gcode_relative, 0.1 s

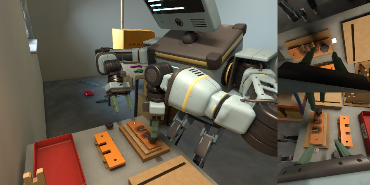R 412 -106 101, 14 63 -76, 98 2 19, 70. L 417 82 101, 1 -1 -100, 66 75 -1, 57. Base. Camera 800 417 453, -62 -68 -38, -75 66 4

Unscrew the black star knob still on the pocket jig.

T1 G91 G1 X-4.5 Y2.4 Z3.5 A3.8 B2.5 C-2.7 S70.4
